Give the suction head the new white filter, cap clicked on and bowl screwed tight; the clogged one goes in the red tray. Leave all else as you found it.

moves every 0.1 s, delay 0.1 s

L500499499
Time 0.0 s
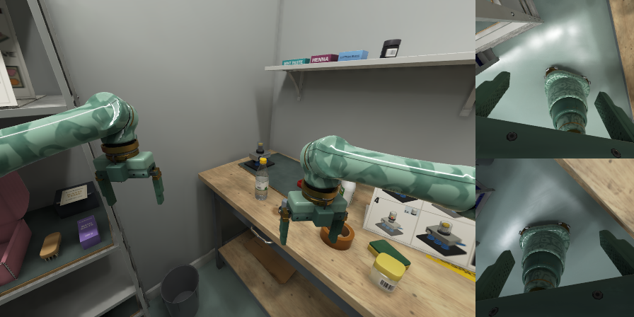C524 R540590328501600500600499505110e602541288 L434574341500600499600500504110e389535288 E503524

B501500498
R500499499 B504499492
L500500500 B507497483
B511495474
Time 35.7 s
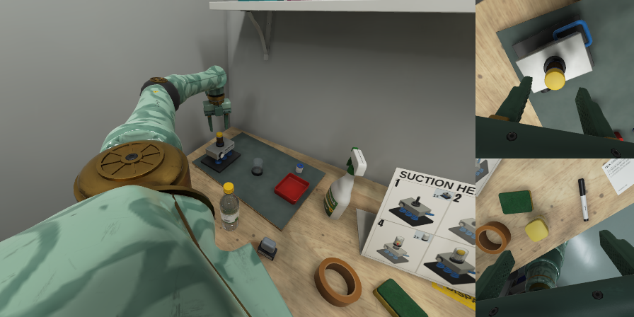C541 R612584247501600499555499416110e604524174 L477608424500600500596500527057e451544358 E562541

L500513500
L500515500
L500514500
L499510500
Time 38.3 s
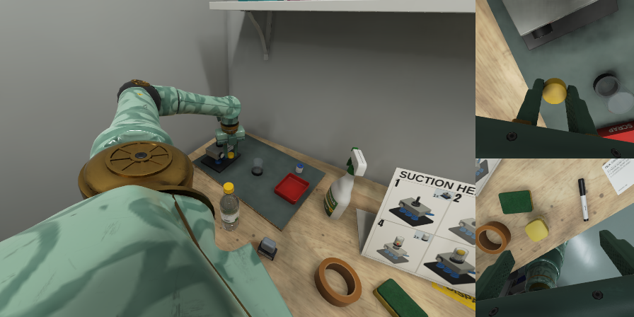C541 R612584247501600499555499416110e604524174 L492628394500600500596500527029e440544354 E562541

L512540476
L508541484
L503537492
L501531498
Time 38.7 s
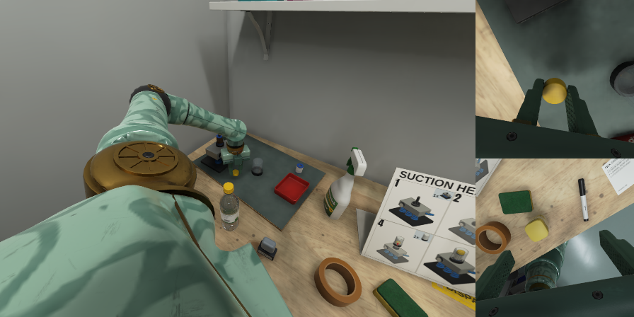C541 R612584247501600499555499416110e604524174 L496643387500600499596501527029e444547355 E562541

L500523500
L500514500
L500506499
hold
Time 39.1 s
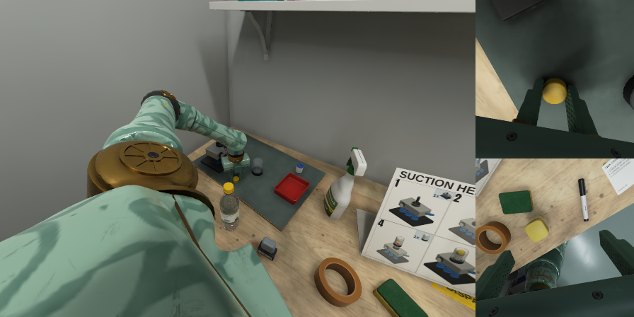C541 R612584247501600499555499416110e604524174 L496652387500600500596500527029e449551357 E562541

hold
hold
L499501500500500500521
hold
hold
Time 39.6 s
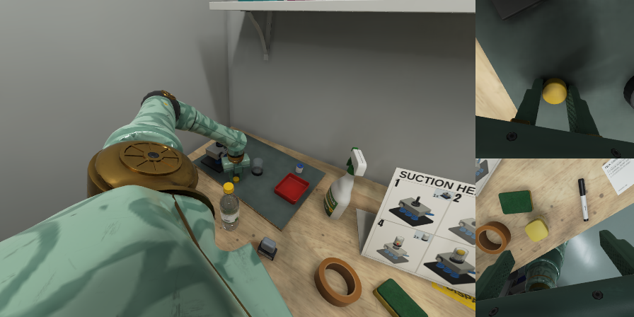C541 R612584247501600499555499416110e604524174 L496652387500600500596500527046e449551357 E562541

hold
L500495500
L500487500
L500475500
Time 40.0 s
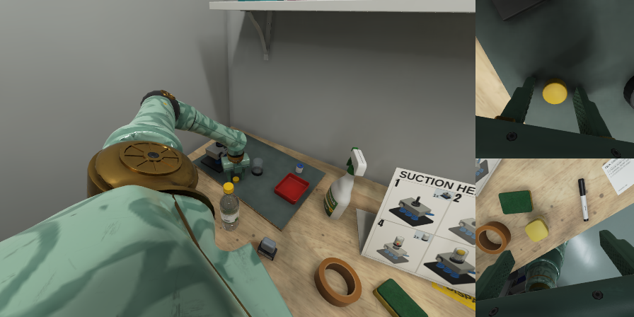C541 R612584247501600499555499416110e604524174 L496651387500600500596500527050e449551356 E562541

L499464499
L497459504500508500500
L493459513500520500500
L489463521500531500500
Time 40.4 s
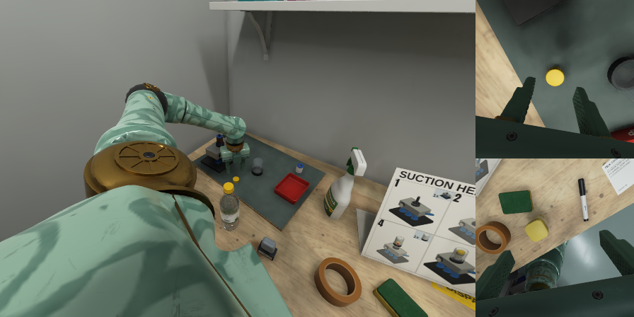C541 R612584247501600499555499416110e604524174 L495636388500600500598500519050e443546355 E562541

L486467526500538501500
L486471528500541501500
L485473528500542501500
L485473528500542500500
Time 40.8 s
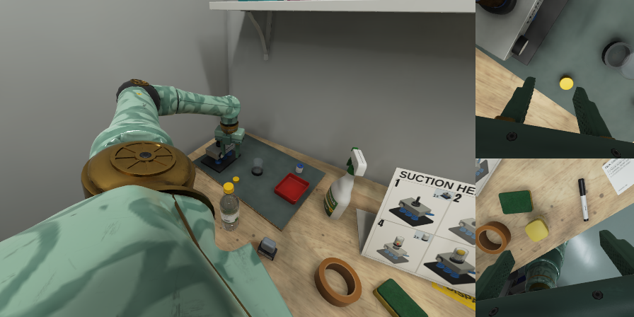C541 R612584247501600499555499416110e604524174 L490623399500600500594500465050e439544353 E562541

L486473528500542500500
L486477527500542501500
L486482527500542501500
L485487528501541500500
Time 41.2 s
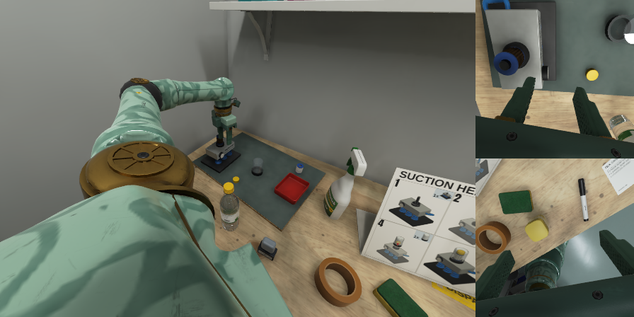C541 R612584247501600499555499416110e604524174 L484612411500600499556500417050e441543354 E562541

L486492528501541500500
Re499500500 L487496525501538500500e520501507
L490499520501531501500e518501506
L493500514501521501500e514500504
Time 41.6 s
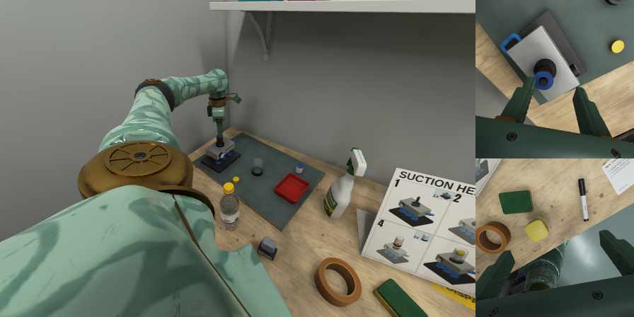C541 R612584247501600499555499417110e604524174 L478610422501600499503499400050e448545357 E562541

hold
L499499502501502500500
hold
hold
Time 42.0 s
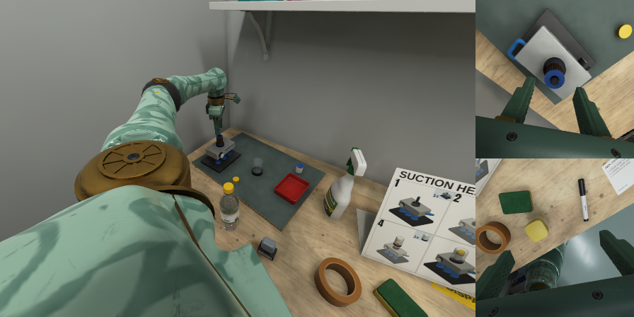C541 R612584247501600499555499416110e604524174 L477609425500600500489500401050e452544358 E562541

L500507500
L500515500
L500522500
L499525500
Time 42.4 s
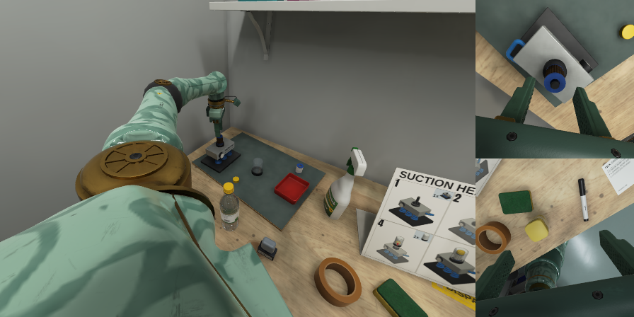C541 R612584247501600499555499416110e604524174 L477614425500600500489500401050e452545358 E562541

L500523500
L500518500
L500510499
hold
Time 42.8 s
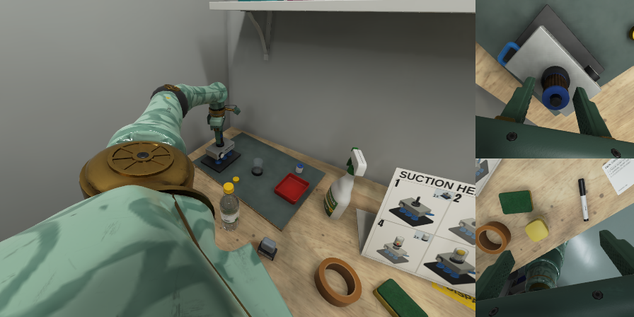C541 R612584247501600499555499416110e604524174 L477623425500600500490500401050e455548358 E562541

hold
hold
L500499500500500500460
L500499500500500500460
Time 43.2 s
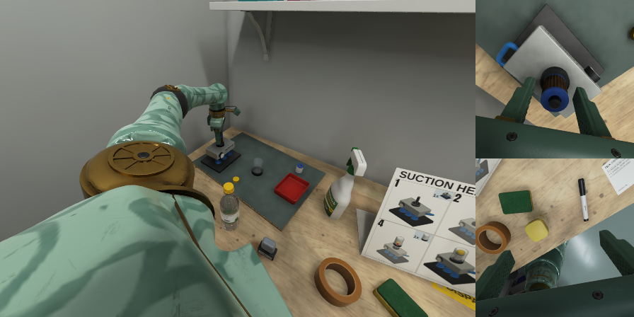C541 R612584247501600499555499416110e604524174 L477623425500600500490500401049e455548358 E562541

L500500500500500500464
hold
hold
hold
L500491500
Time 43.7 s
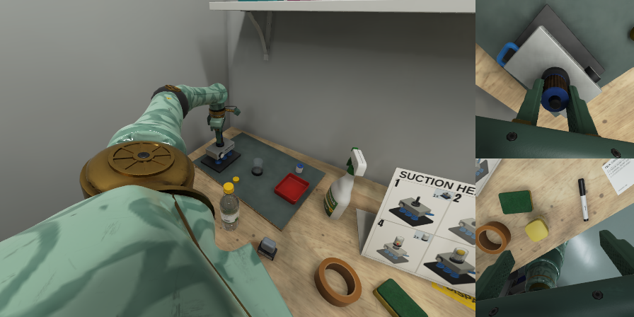C541 R612584247501600499555499416110e604524174 L477623425500600500490500401029e455549358 E562541

L500481500
L499471499
L499464499
L501460499
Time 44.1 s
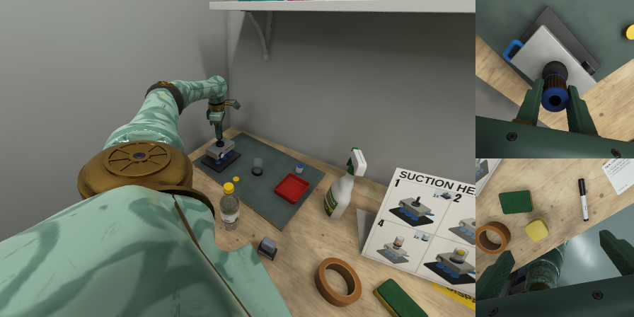C541 R612584247501600499555499416110e604524174 L477614425500600500490500401029e453546358 E562541

L504462497
L519476487
L534493477
L543506472
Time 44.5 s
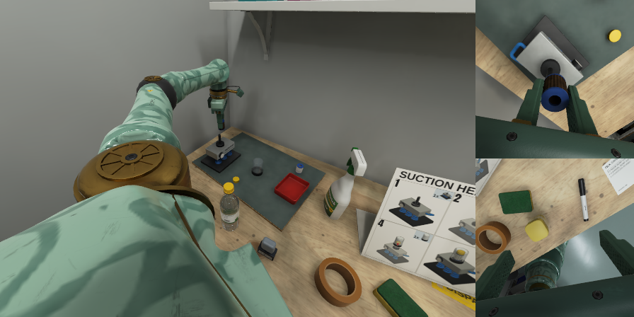C541 R612584247501600499555499416110e604524174 L482602421500600501490501401029e449543357 E562541

L546513470
L547516469
L546518469
L546518469e517502505
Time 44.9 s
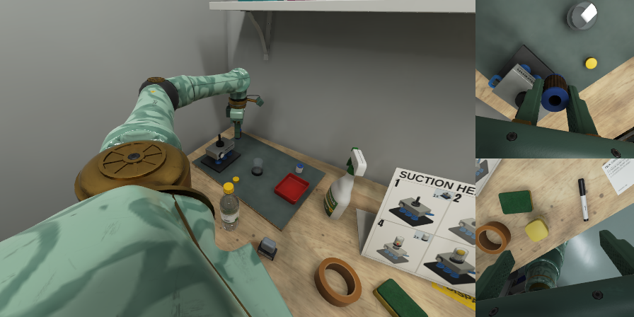C541 R612584247501600499555499416110e604524174 L501607409500600500490500401029e450544357 E562541

L546518469e521501505
L546517470
L545518470
L545517470
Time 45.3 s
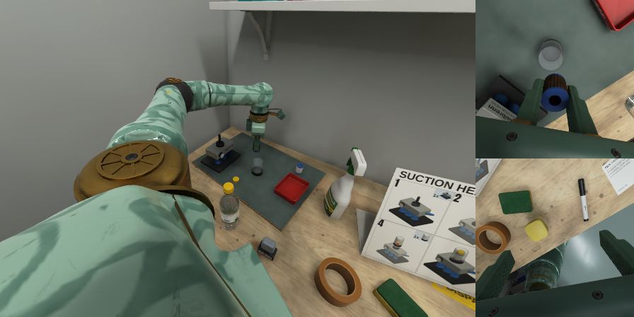C541 R612584247501600499555499416110e604524174 L520615396500600500490500401029e459545359 E562541

L545517470
L545517470
L545517470
L544517471
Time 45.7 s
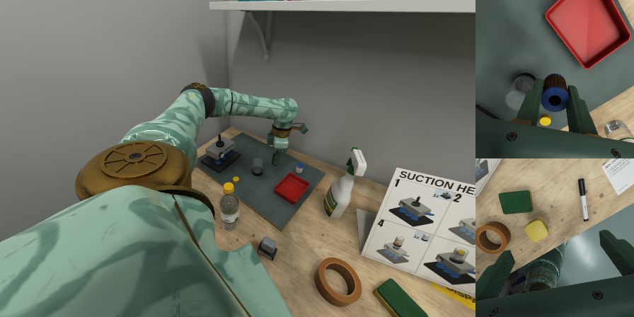C541 R612584247501600499555499416110e604524174 L539623384500600500490500401029e472548360 E562541

L542516472e537506495
L532512478
L520506486
L509503493
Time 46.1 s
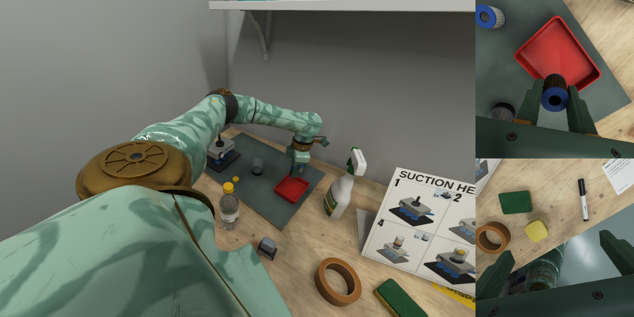C541 R612584247501600499555499416110e604524174 L555629373500600500490500401029e488551358 E562541

hold
hold
hold
L500506500
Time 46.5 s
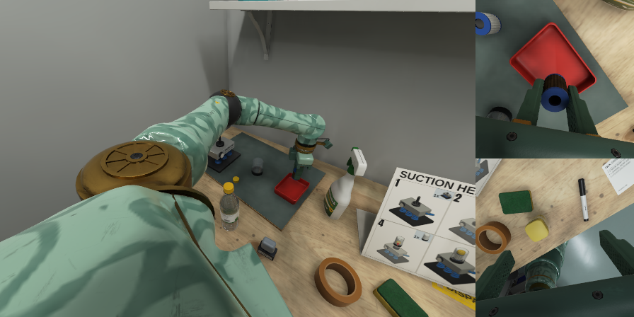C541 R612584247501600499555499417110e604524174 L556629372500600500490500401029e489551358 E562541

L500513500
L500523499
L500529500
L499531500
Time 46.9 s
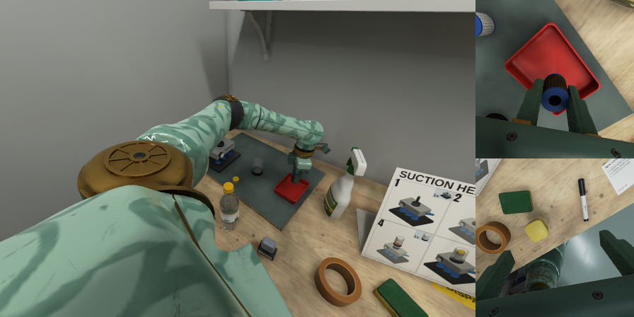C541 R612584247501600499555499416110e604524174 L556636372500600499490499401029e491554357 E562541

L499527500
L500520499
L500513499
L500506500
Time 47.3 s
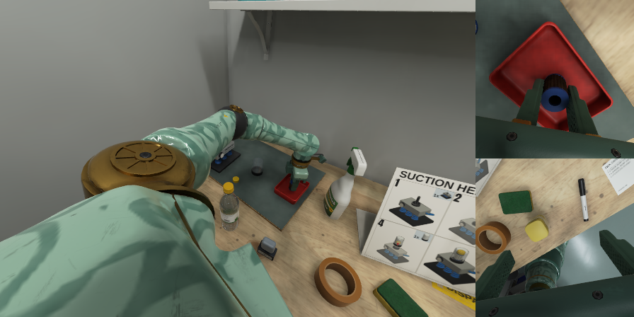C541 R612584247501600499555499416110e604524174 L556647372500600499490499401029e494561355 E562541

hold
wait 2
L500500500
L500502500500500500516
hold
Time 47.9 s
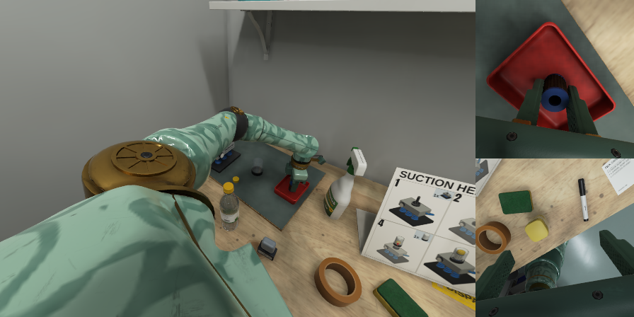C541 R612584247501600499555499416110e604524174 L556648373500600500490500401029e494561355 E562541

hold
hold
L499498499
L499492499
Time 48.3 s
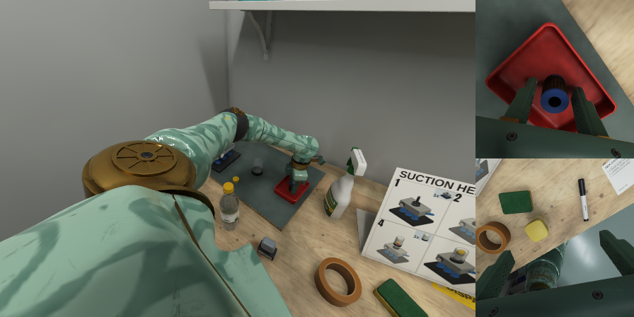C541 R612584247501600499555499416110e604524174 L556649372500600500490500401045e494561354 E562541

L500483500501501500500
L501472502501504501500
L501465505500509502500
L505473511501523505500
